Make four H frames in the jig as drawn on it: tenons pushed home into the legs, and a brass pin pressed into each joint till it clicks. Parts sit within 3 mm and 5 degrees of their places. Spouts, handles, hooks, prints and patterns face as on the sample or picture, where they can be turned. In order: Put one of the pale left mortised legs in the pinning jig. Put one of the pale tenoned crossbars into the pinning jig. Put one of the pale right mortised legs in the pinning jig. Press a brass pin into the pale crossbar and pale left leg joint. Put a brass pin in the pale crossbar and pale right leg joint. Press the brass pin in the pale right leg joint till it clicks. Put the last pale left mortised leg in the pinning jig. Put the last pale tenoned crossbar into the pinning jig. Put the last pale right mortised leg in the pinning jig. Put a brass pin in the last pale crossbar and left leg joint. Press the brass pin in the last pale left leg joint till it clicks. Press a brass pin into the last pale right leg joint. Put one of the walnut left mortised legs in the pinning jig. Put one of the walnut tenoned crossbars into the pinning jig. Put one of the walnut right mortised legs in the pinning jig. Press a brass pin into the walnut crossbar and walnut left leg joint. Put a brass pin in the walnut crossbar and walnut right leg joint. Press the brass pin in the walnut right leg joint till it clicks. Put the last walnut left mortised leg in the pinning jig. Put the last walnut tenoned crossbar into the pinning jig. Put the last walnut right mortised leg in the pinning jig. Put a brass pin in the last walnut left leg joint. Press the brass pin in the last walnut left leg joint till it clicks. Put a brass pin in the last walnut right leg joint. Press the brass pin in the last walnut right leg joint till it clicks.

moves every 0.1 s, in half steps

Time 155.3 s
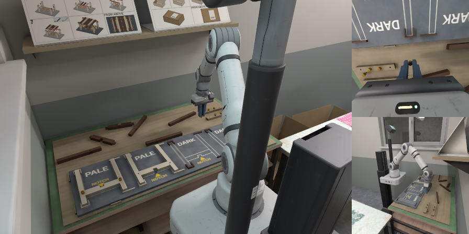C531 R531668531500600501411500454010e539552459

R431500406
R429498406
R429498408
R431500406
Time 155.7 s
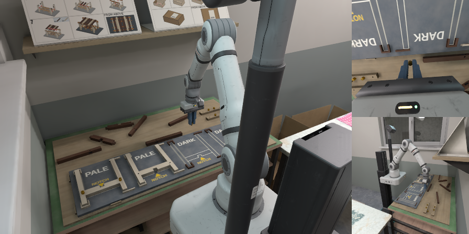C531 R516668512500600501411500454010e532544448

R431500406
R431500406
R431500408
R431500408
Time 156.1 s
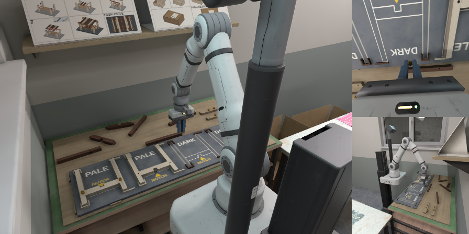C531 R502668493500600501411500454010e525538438

R431500406
R431498406
R431498406
R431500406
